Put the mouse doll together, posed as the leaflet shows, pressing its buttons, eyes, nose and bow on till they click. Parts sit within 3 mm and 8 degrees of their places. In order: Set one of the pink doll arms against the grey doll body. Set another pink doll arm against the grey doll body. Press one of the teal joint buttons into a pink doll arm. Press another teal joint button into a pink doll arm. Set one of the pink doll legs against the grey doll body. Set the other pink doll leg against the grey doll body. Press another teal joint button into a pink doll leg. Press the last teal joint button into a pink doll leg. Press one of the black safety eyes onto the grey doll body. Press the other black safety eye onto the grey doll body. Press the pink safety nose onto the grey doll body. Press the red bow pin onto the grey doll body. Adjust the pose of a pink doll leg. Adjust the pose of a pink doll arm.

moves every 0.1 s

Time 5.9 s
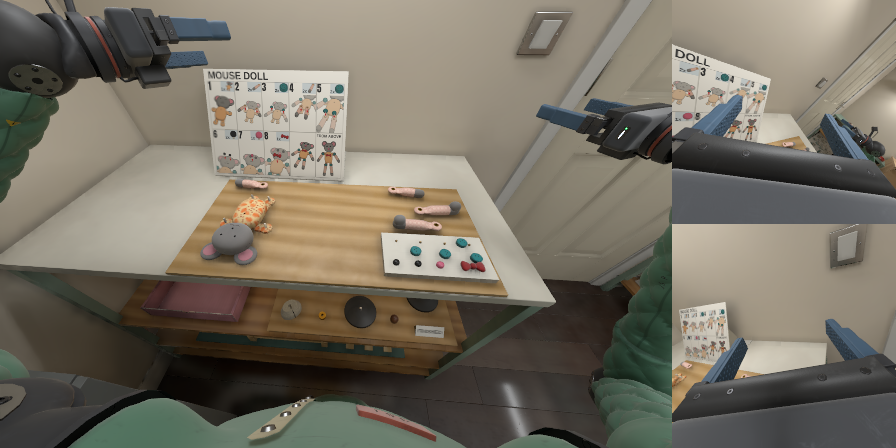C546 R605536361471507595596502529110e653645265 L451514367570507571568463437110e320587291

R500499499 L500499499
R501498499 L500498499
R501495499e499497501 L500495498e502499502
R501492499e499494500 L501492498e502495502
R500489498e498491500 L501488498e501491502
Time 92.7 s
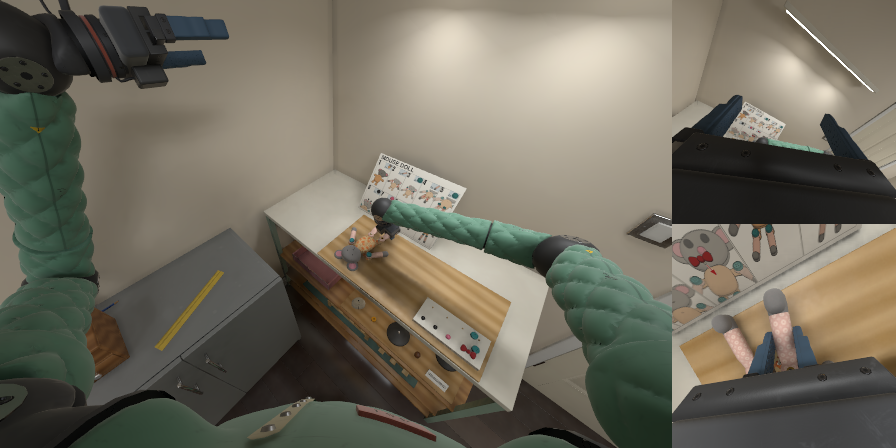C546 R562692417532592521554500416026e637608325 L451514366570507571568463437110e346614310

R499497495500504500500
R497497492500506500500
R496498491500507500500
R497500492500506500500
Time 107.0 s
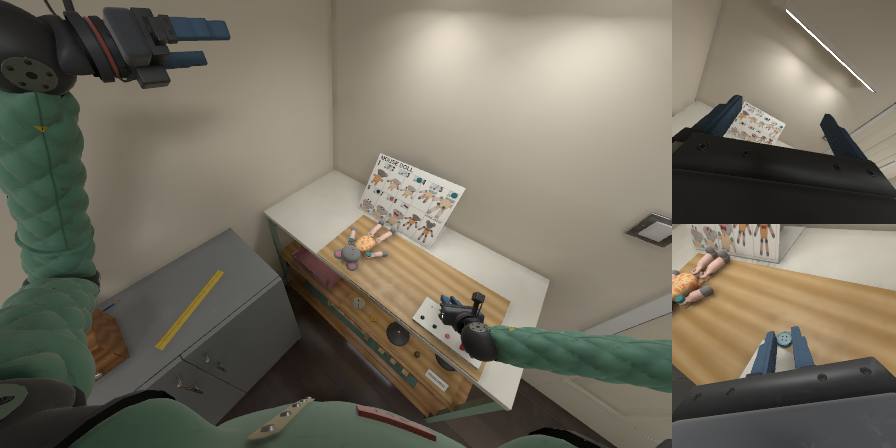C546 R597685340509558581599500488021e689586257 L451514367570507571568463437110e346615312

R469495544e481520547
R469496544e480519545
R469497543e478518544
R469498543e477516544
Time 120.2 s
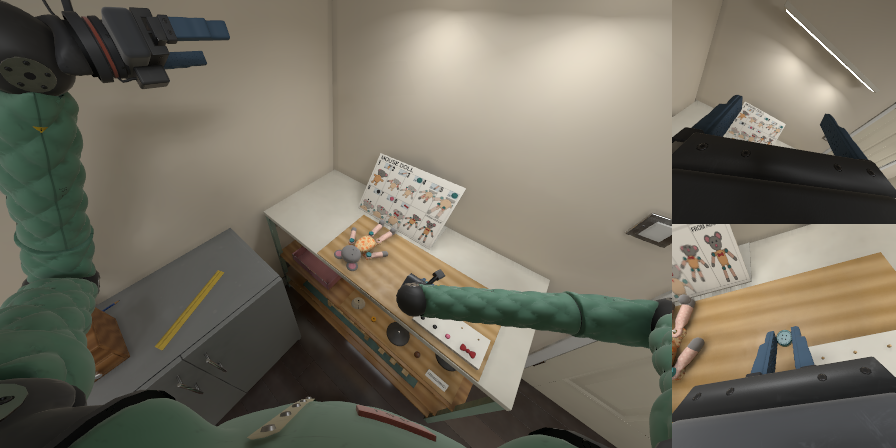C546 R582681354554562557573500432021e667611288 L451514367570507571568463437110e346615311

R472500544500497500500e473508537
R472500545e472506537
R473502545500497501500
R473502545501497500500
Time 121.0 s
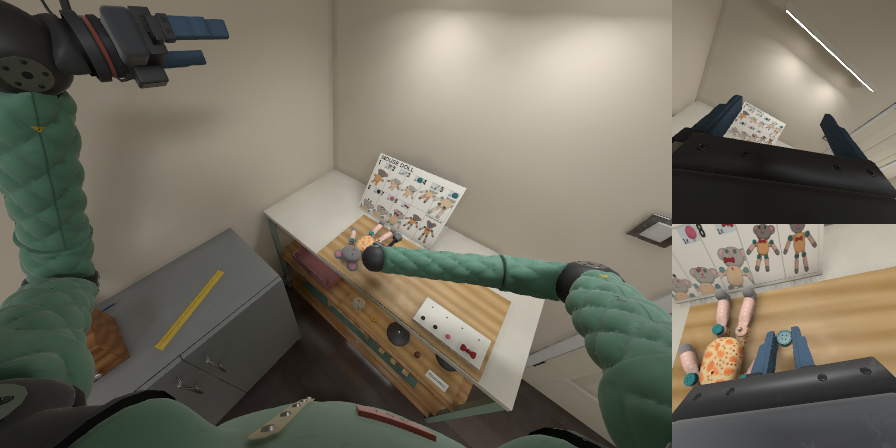C546 R558685393549562561578500437021e644617313 L451514366570507572568463437110e346614311

R476508539500497500500e468504526
R479508533e472502522
R486506523501498501500
R492503514
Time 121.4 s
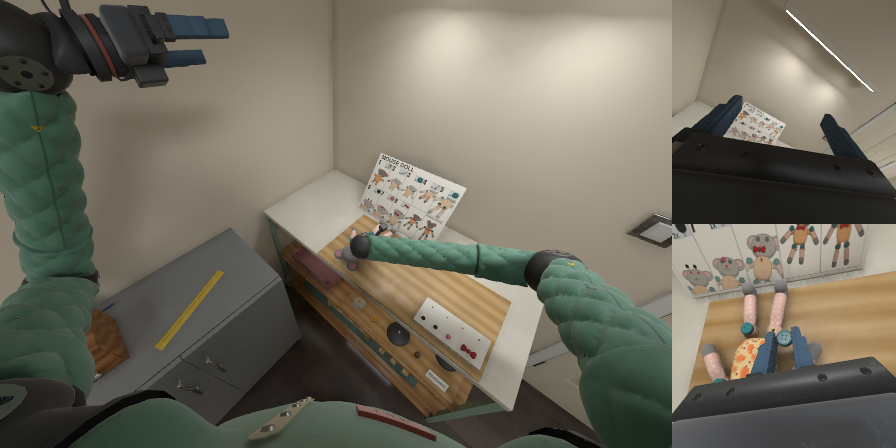C546 R549688407548562563580500439021e633618321 L451514366570507572568463437110e346614311

R497501505
hold
R501499499
hold
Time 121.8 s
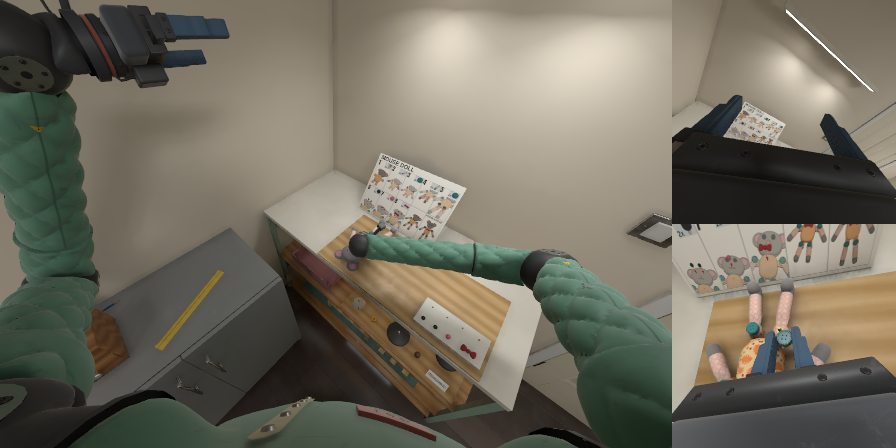C546 R548689409547562563580501440021e632618322 L451514366570507571568463437110e346614311

hold
hold
R502499499
hold
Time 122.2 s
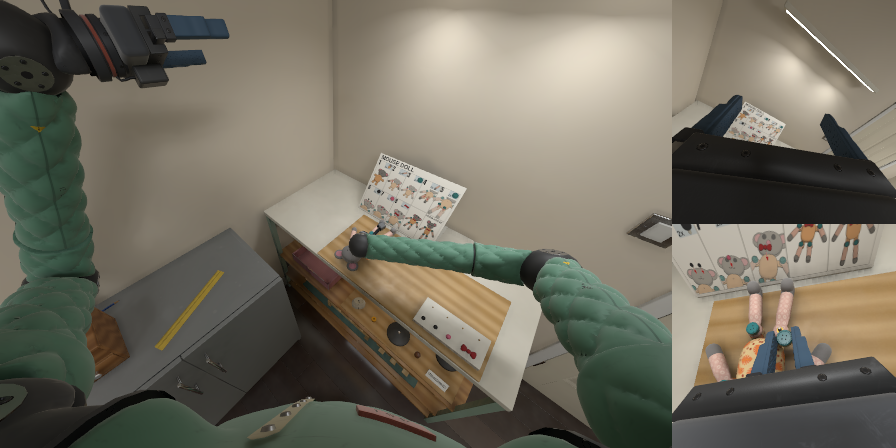C546 R548689409547562563580501440021e632618322 L451514366570507571568463437110e346614311

hold
hold
R501498499
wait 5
R503501507
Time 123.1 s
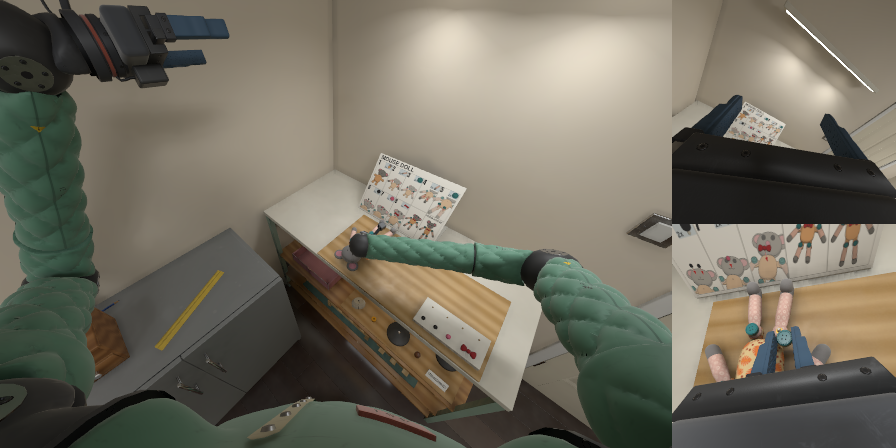C546 R549689409547562563580501440021e632618322 L451514366570507571568463437110e346614311

R505502514
R505503516
R504504512
R504505507
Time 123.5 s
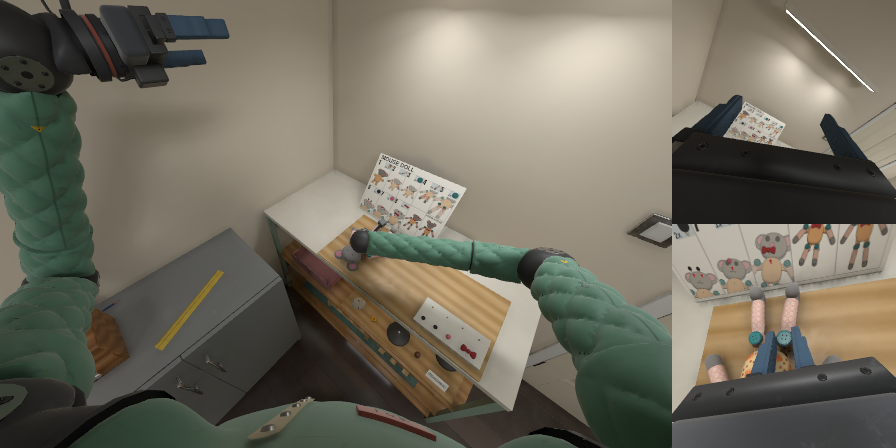C546 R550690414547562563580500440021e631618323 L451514366570507571568463437110e346614311

R502505502
R501505500
R500506499
R500507499
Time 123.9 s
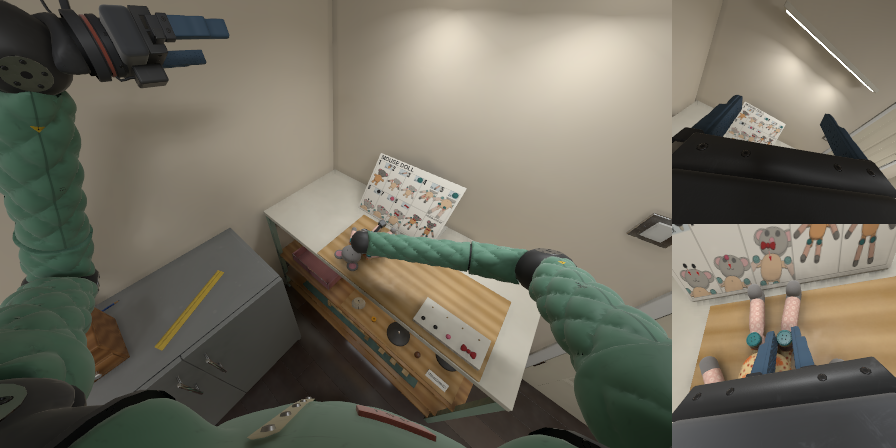C546 R551694416547562563580501440021e630619323 L451514366570507571568463437110e346614311

R500507499
R501505499
R501504498499500500500
R501500498
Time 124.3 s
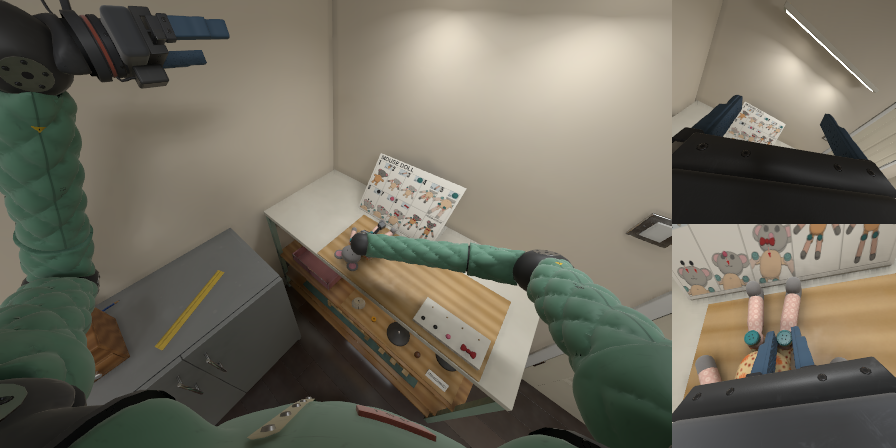C546 R551695416547561564580500440021e629620324 L451514366570507571568463437110e346614311

R501496498
R501494498
R501493499
R500494499
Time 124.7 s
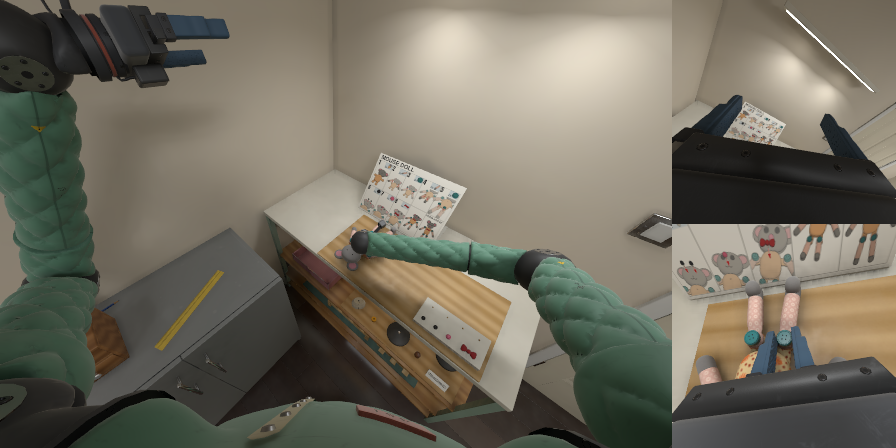C546 R551694415547562563580500440021e630619323 L451514366570507571568463437110e346614311

hold
hold
hold
hold
R501501499
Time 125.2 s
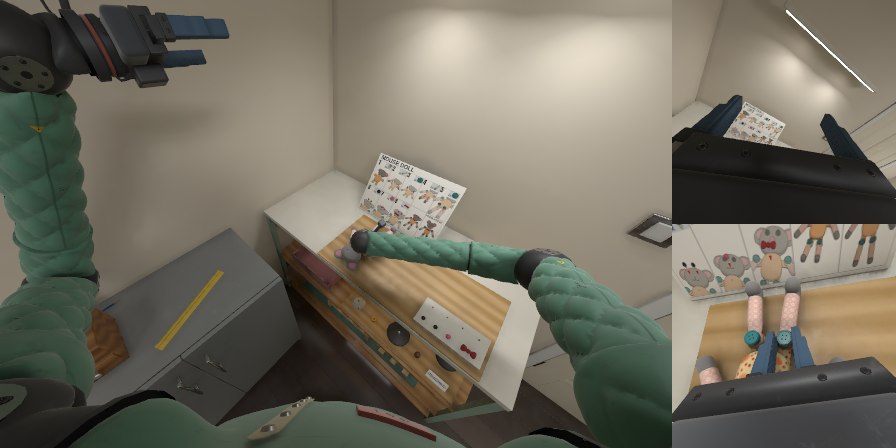C546 R551693416547562563580500440021e630619323 L451514366570507571568463437110e346614311

R501503499500500500510
R501502498500500500508
hold
hold
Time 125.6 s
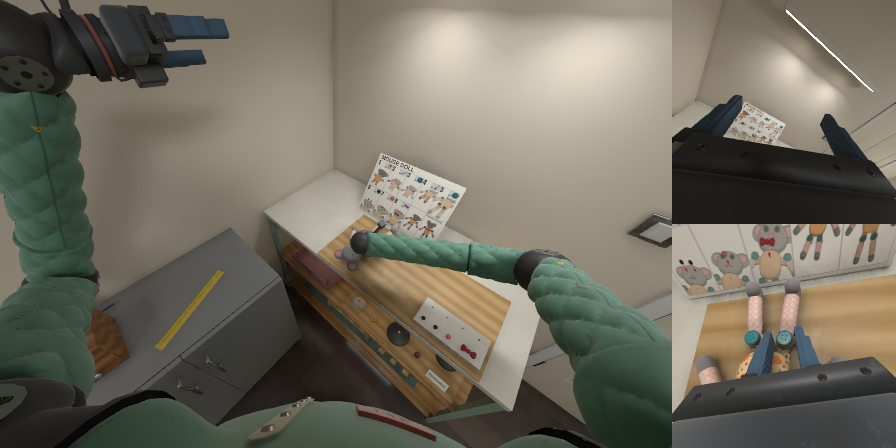C546 R551694415547562563580500440029e630620323 L451514366570507571568463437110e346614311

hold
hold
R501495499
R501492498500499500500
R503487492500497501500
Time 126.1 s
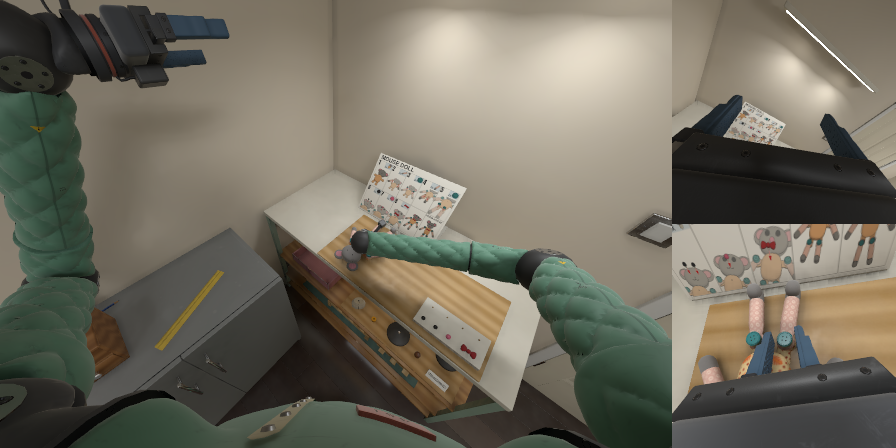C546 R551693415547562563581500441029e630619323 L451514366570507571568463437110e346614311

R505484483500495501497
R510482471501493500500
R512485461501491500500e530487484
R515488454500489500500
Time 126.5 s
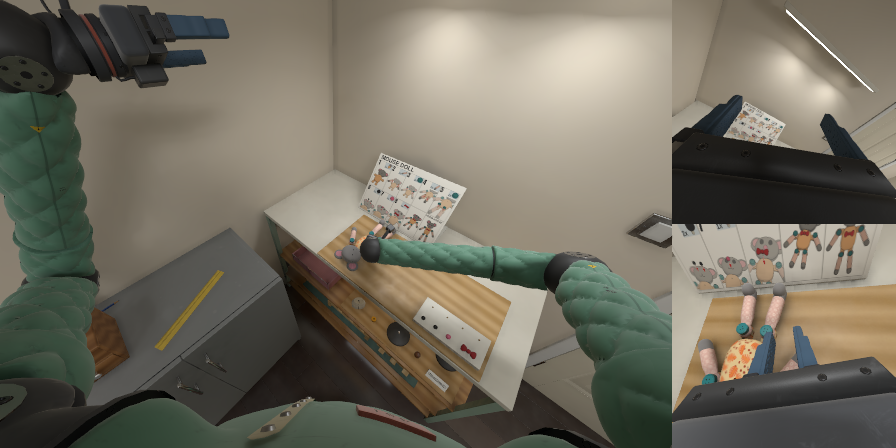C546 R554686402539562568587501450026e641614317 L451514366570507571568463437110e346614311

R516491451500488500500
R516495450500488500500
R517497448500488500500
R516498448500488500500
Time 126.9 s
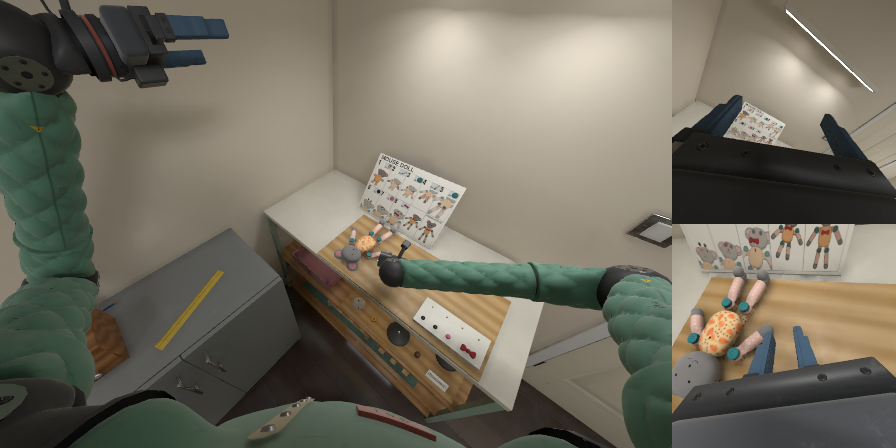C546 R561684381526562574594500466026e657609304 L451514366570507571568463437110e346614311

R516500449500488500500e530487468
R516501449500489500500e529486468
R516501449500489500500e528486465
R516503448500488500500e526486463
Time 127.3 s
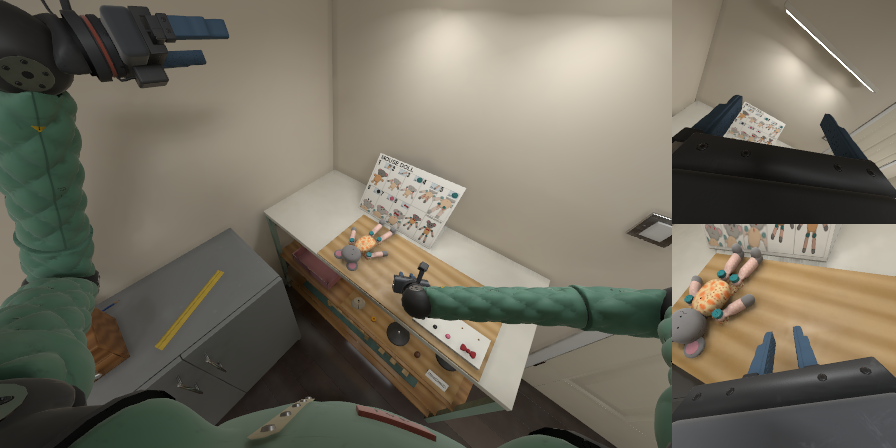C546 R567685360514562577598500482026e670604289 L451514366570507571568463437110e346615311

R515504449500488500500e526485462
R515506448500488500500e524485461
R515506449500488500500e522484461
R514507453500489500500e519485464
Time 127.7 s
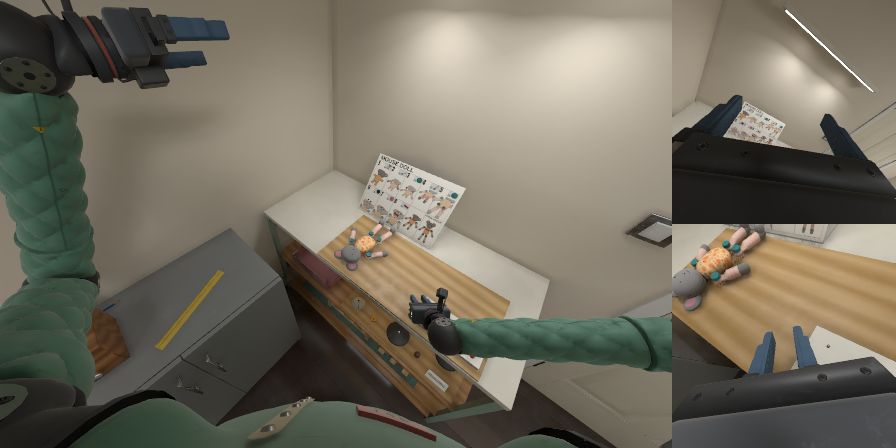C546 R573688339500562579600500500026e681597273 L451514367570507571568463437110e346615311

R512508459500490500500e515487469
R508506472500493500500e509491480
R505504482500496500500
R501501492
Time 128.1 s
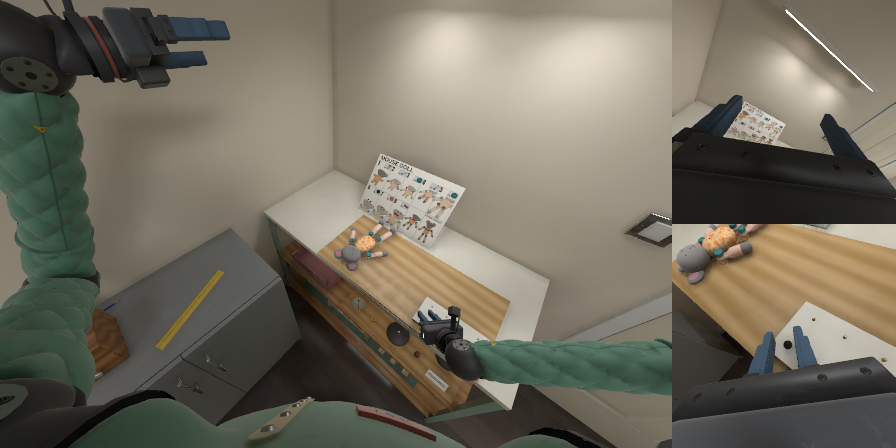C546 R576690329493562578600500508026e685593263 L451514367570507571568463437110e346615312

hold
hold
hold
hold
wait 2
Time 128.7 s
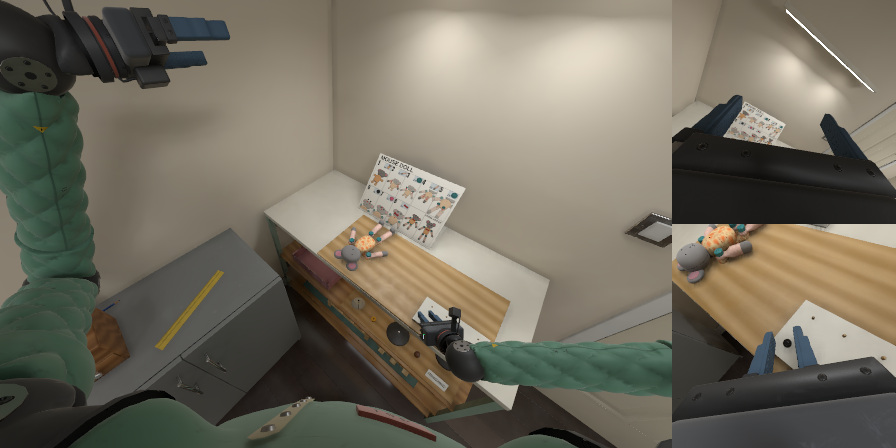C546 R576690329493562578600500508026e686593262 L451514367570507571568463437110e346615312

hold
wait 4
R499503500
R499507501501499500500
R500509501
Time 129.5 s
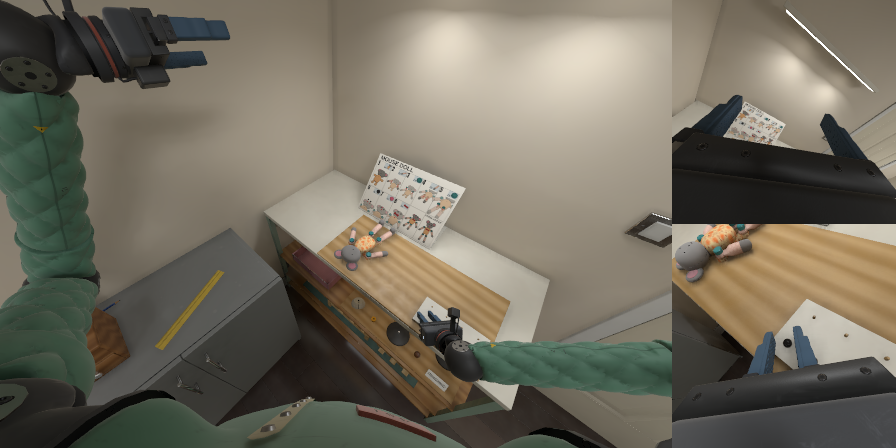C546 R576692329493562579600500509026e685594263 L451514367570507571568463437110e346615312

R500508500500500500500
R500506500
R499504499
R499503499
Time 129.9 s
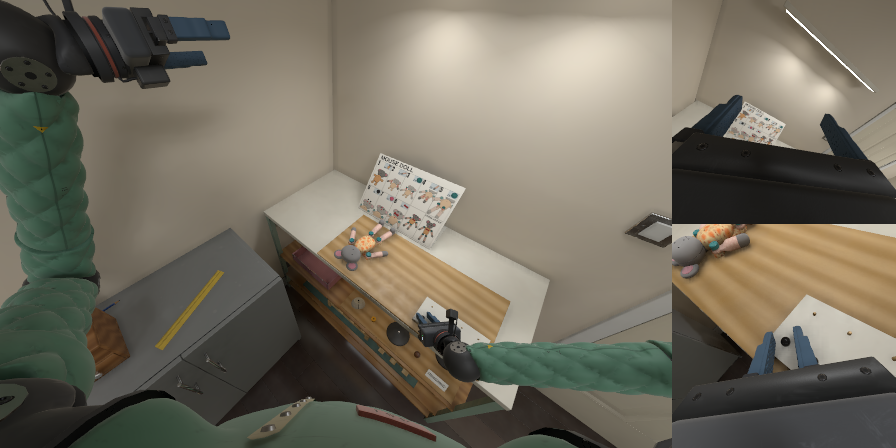C546 R576695329493562578600500509026e684596263 L451514367570507571568463437110e346615312

hold
hold
R500499499500500500474
hold
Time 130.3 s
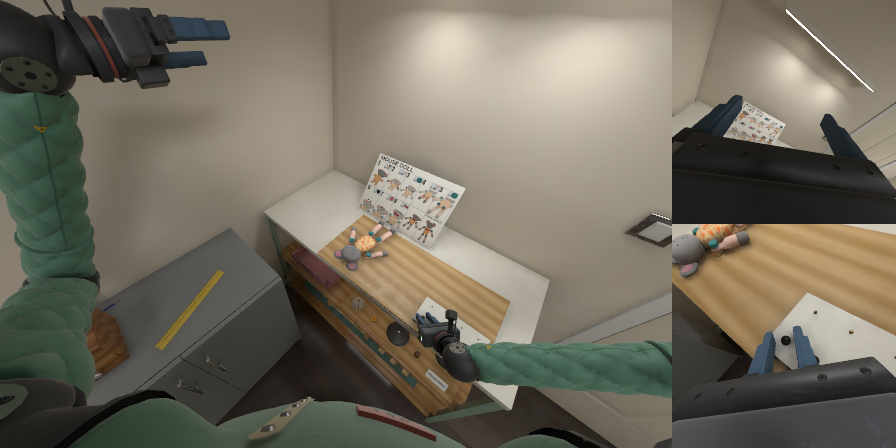C546 R576696329493562578600500509019e684596263 L451514367570507571568463437110e346615312

hold
hold
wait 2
R500496499
R500493499
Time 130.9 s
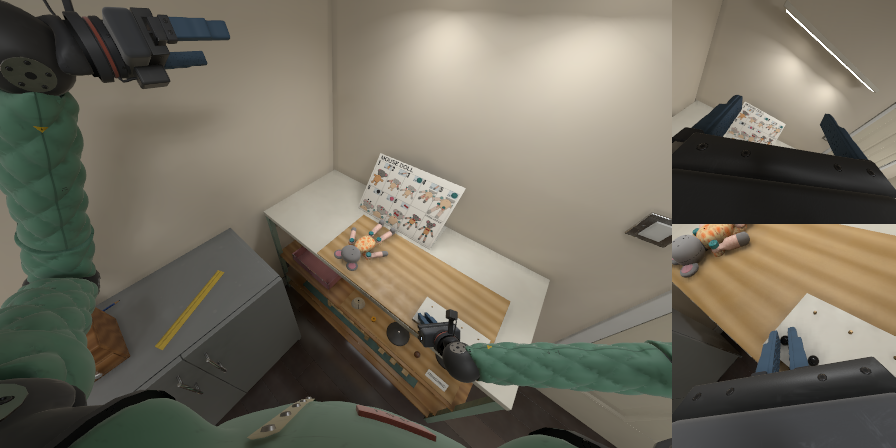C546 R576695329493562578600500509013e684596263 L451514367570507571568463437110e346615312

R500490499
R499489500
R497487502
R493486506
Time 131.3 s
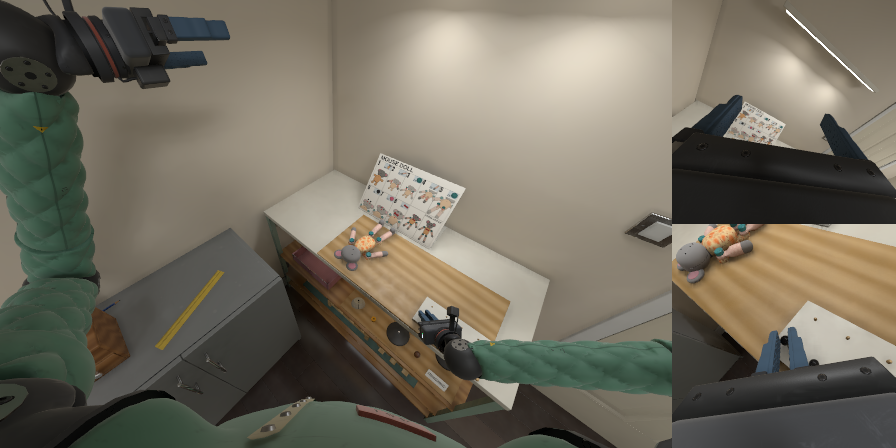C546 R575691330493562578600500509013e685594263 L451514367570507571568463437110e346615312

R486484513
R478482520e490505527
R470482528e484509538
R464485534e479513544
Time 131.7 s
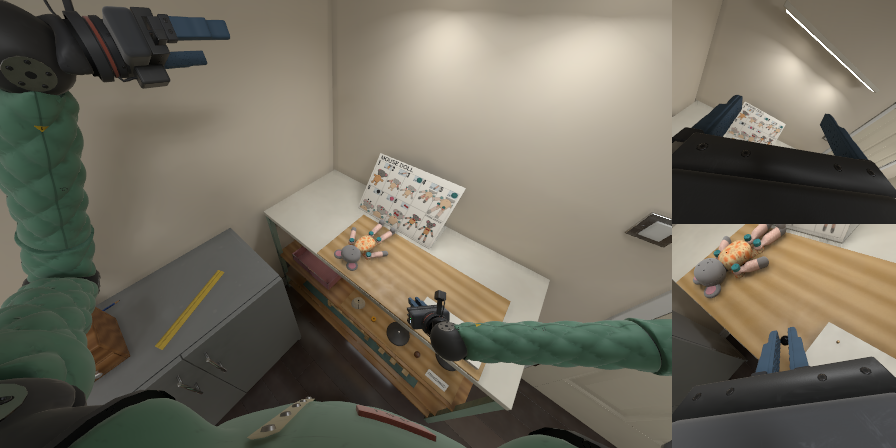C546 R565684340493562578600500509013e681596272 L451514367570507571568463437110e346615312

R461489536e474517546
R461492535e472516546
R461494535e470515546
R462495536e469513544
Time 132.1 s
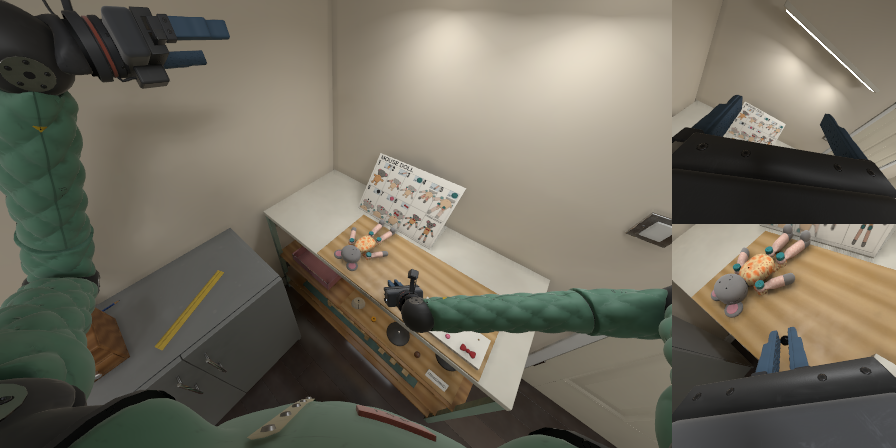C546 R549681355493562578600500509013e671602290 L451514367570507571568463437110e346615311

R461497537e466512544
R462498536
R462500536
R464501535
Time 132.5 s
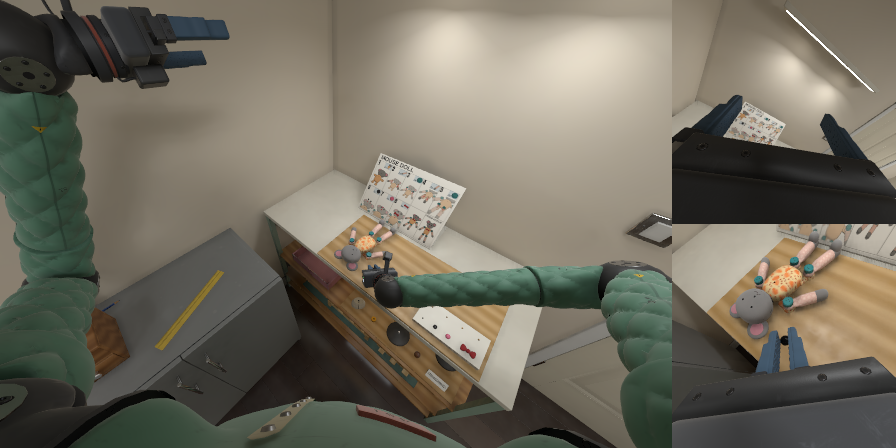C546 R533682371493562578600500509013e656608307 L451514366570507572568463437110e346615311

R467501532
R472501527
R480501519
R487501511
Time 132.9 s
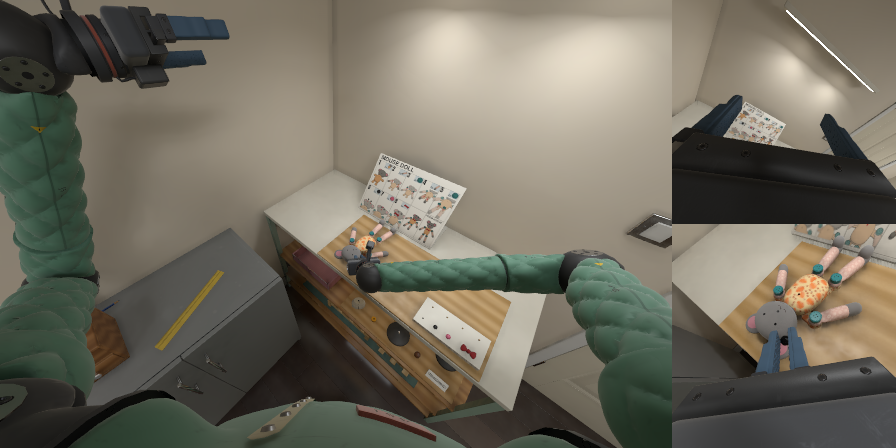C546 R522683382493562578600500509013e645611316 L451514366570507572568463437110e346614311

R495500504
hold
hold
hold
hold
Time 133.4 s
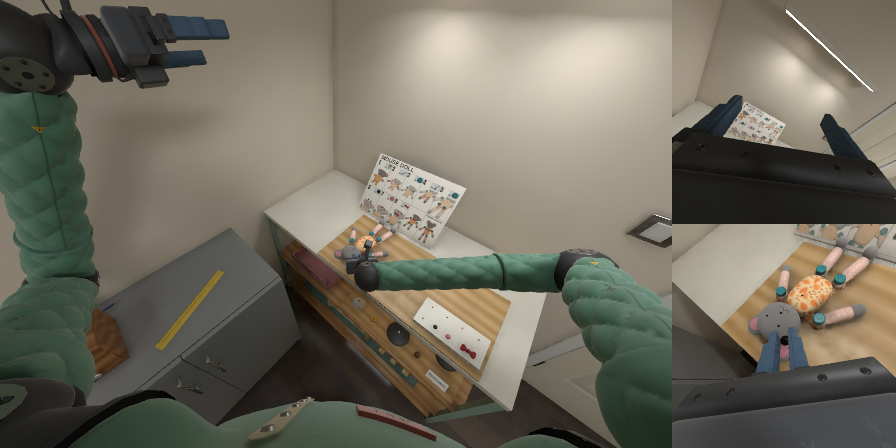C546 R521683383493562578600500509013e643612318 L451514366570507571568463437110e346614311

hold
hold
R502499499
hold
hold
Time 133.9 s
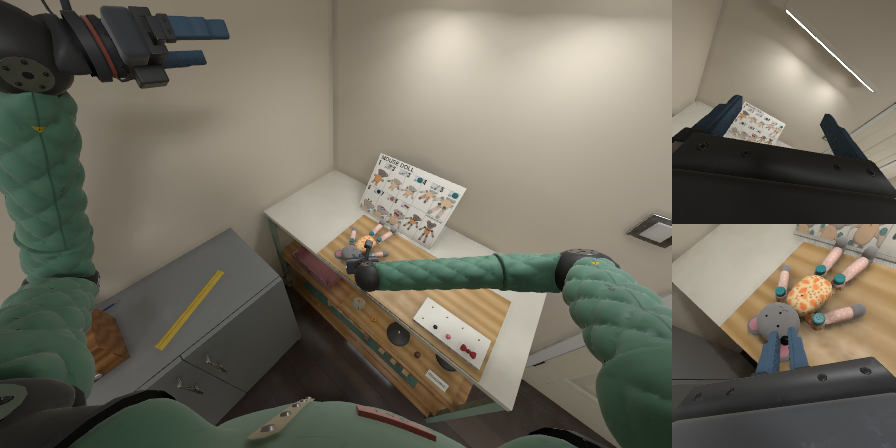C546 R522683383493562578600500509013e644612317 L451514366570507571568463437110e346614311

hold
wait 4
R497499509
R493500519
R491501522e486498514
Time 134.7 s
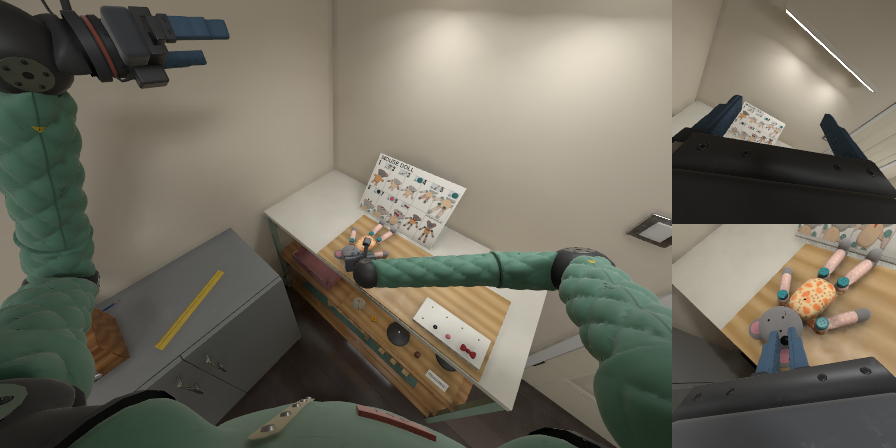C546 R520683387493562578600500509013e641612320 L451514366570507571568463437110e346615311

R493502517e488498512
R496502509
R500503503
R501504500
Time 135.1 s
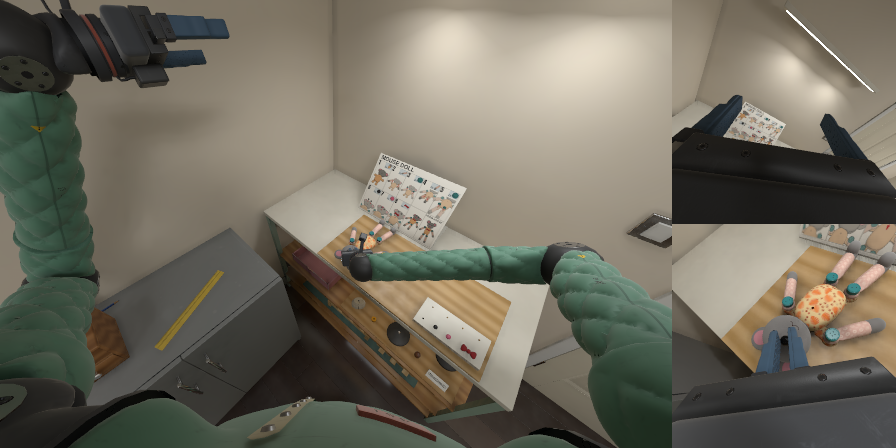C546 R518685391493562578600500509013e639611322 L451514366570507571568463437110e347614311

R501506499
R501507498
R501508499
R501508499
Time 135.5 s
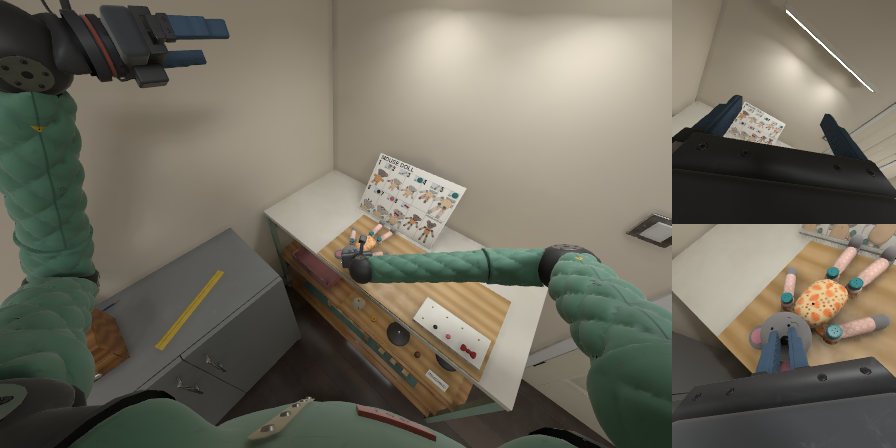C546 R518688392493562578600500509013e638613322 L451514366570507571568463437110e346614311

R500507499
R501507499
R501506499
R501502499
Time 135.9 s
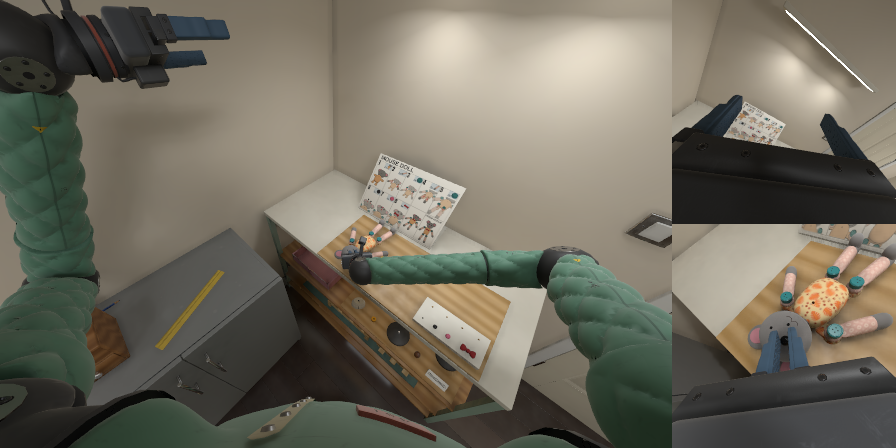C546 R518689392493560579600500509013e638614322 L451514366570507571568463437110e346615312

R500497499
R500494499
R500492499
hold
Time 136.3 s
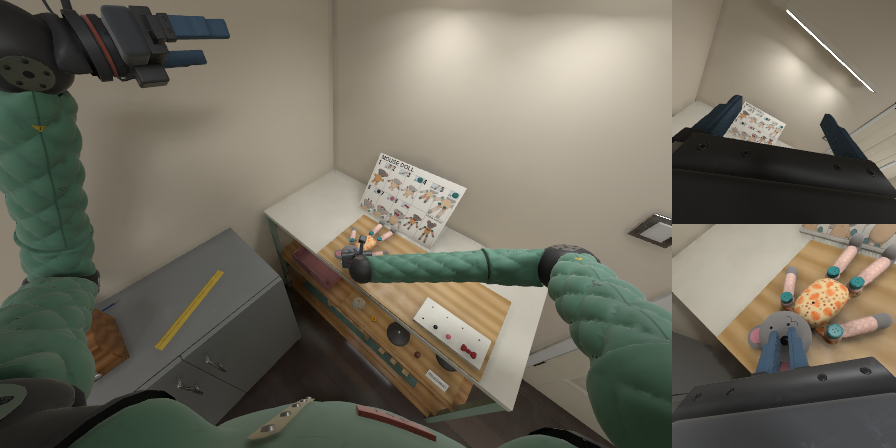C546 R518688391493562578600500509013e638613321 L451514366570507571568463437110e346614311

hold
hold
R501498499
hold
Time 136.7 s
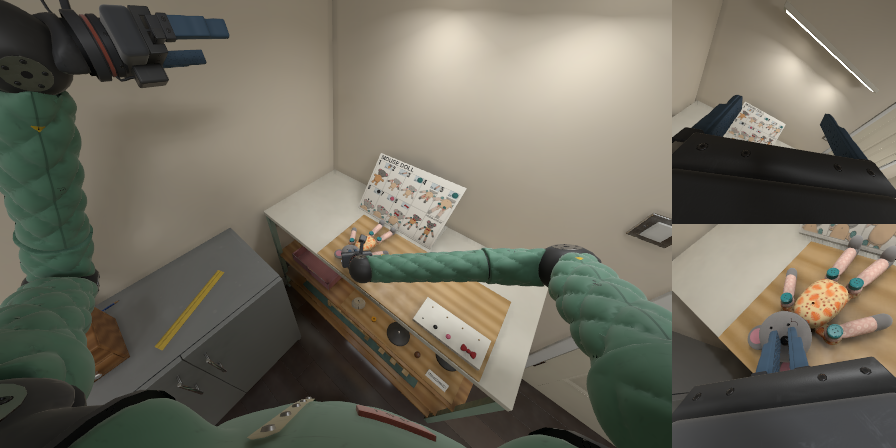C546 R518687392493562578600500509013e638613322 L451514366570507571568463437110e346614311

hold
hold
hold
R501501499
R501503499501500500515
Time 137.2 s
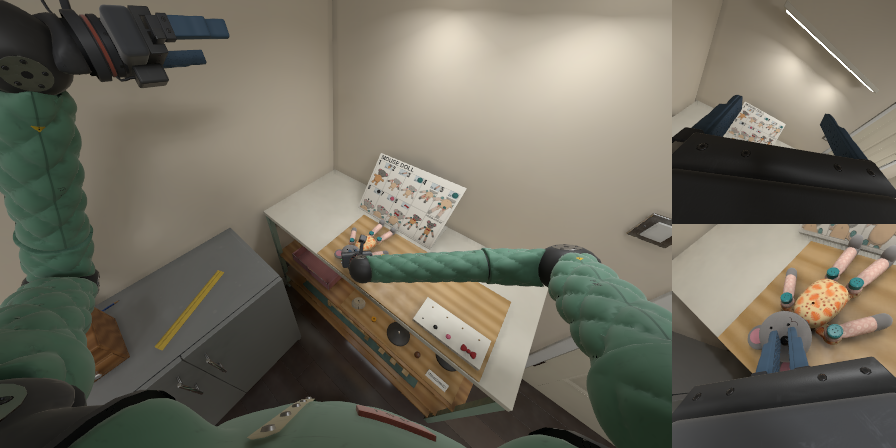C546 R518688392493562578600500509013e638613322 L451514366570507571568463437110e346614311

hold
R501500499
hold
hold
hold
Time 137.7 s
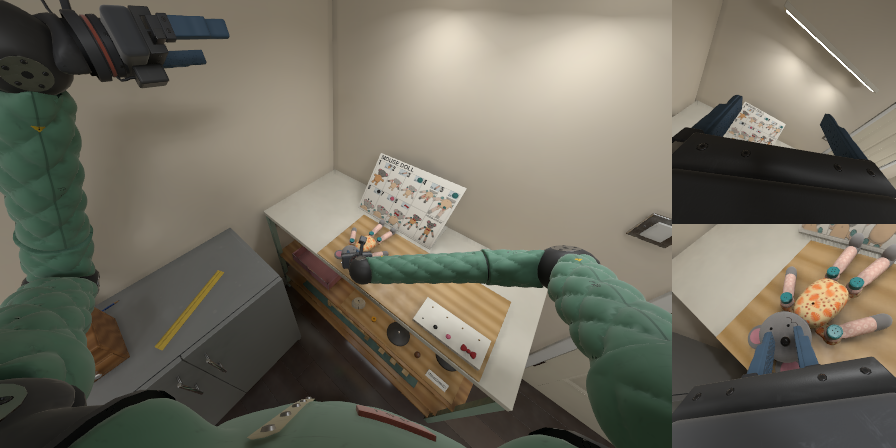C546 R518688392493561579600500509028e638613321 L451514366570507571568463437110e346614311

R501496498
R503493496
R509490490500499500500
R516490483500498500497
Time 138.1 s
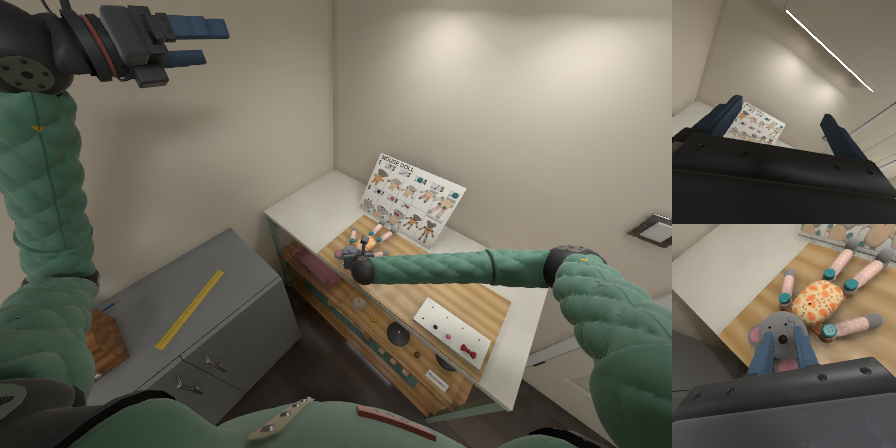C546 R520686389492561579600500510028e640612320 L451514366570507571568463437110e347614311

R526492473500498500500
R532494466500497500500
R536497461500497500500e536487472
R538498459500497501500
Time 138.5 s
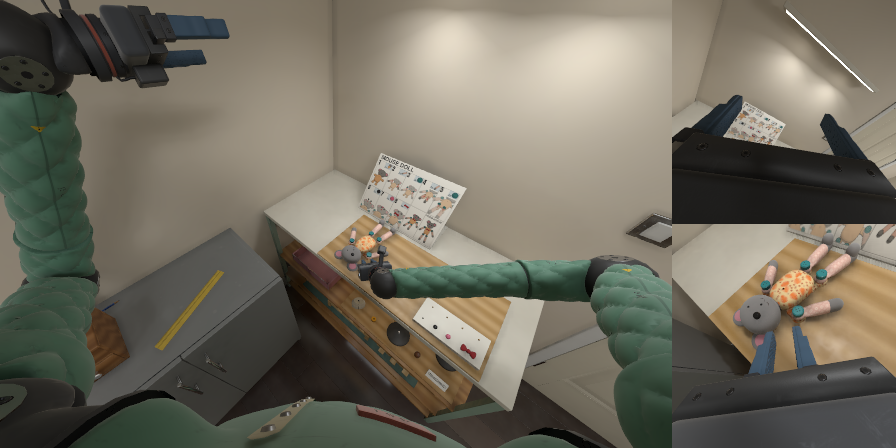C546 R533684375489561578599500514025e653608310 L451514366570507571568463437110e346614311

R539499458500497500500
R539500459500496500500
R538501459500496500500
R539502458500497500500
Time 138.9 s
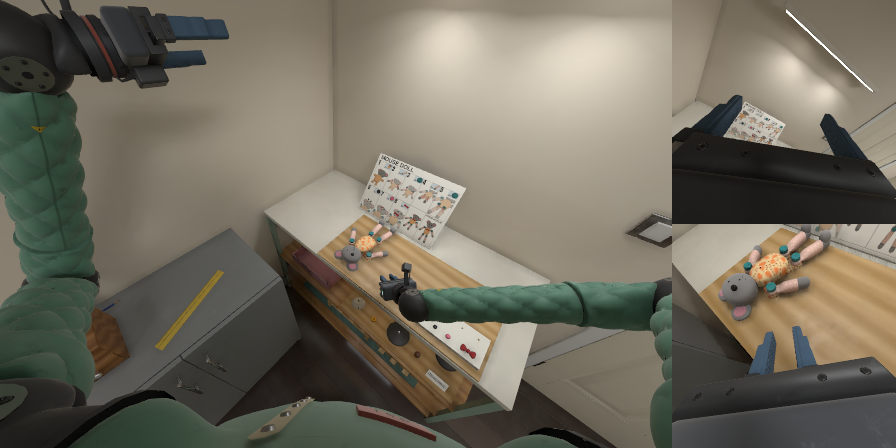C546 R549684358485562577598500519025e669602293 L451514366570507571568463437110e346615311

R539502458500497500500e532481457
R538502458500496500500e529479457
R539503458500496500500e528478453
R538504459500497500500e525478454
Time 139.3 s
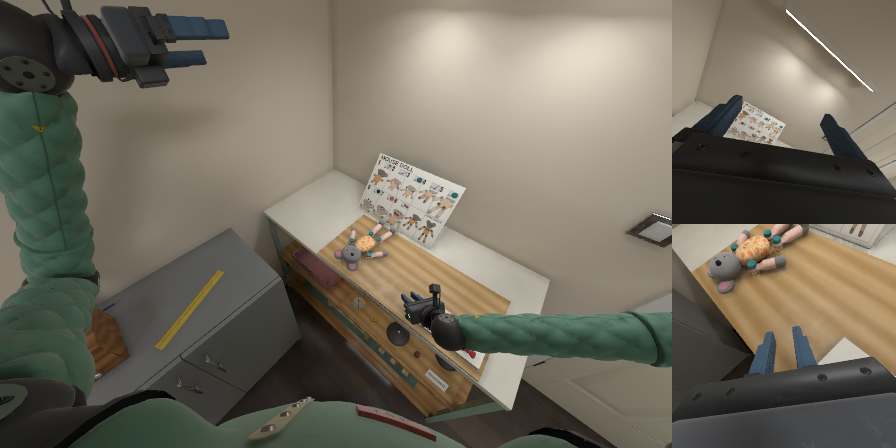C546 R565686341481562576597500524025e682594273 L451514366570507571568463437110e346615311

R538505459500497500500
R536507460500497500500
R534507463500497500500
R529506468500497500500
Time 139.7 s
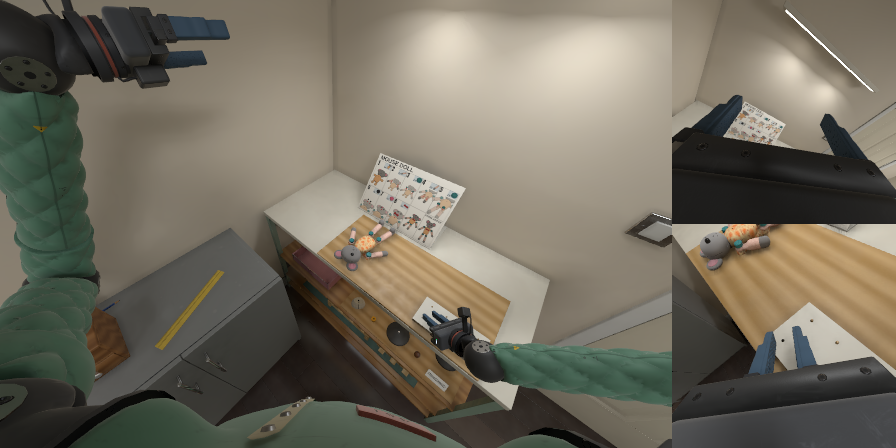C546 R580689325478562576596500528025e690585254 L451514367570507571568463437110e346615312

R521505477500498500500
R513503485
R504501494
R501500498
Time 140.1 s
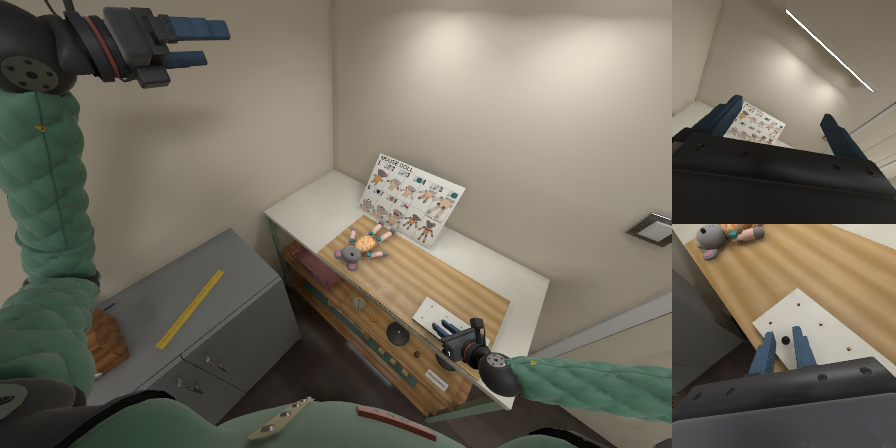C546 R585690320477562575596500529025e692580246 L451514367570507571568463437110e346615312

hold
hold
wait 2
R499498499
R498498499
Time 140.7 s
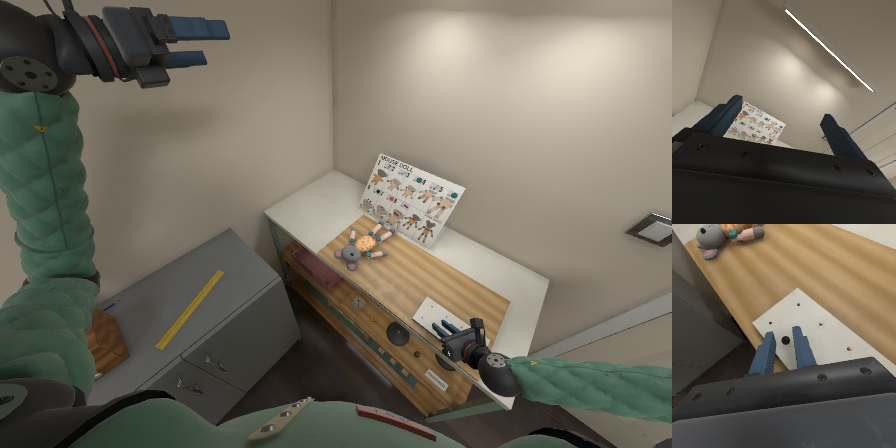C546 R585690320477562575596500529025e692580246 L451514367570507571568463437110e346615312

hold
hold
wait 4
R498503502
R497507505
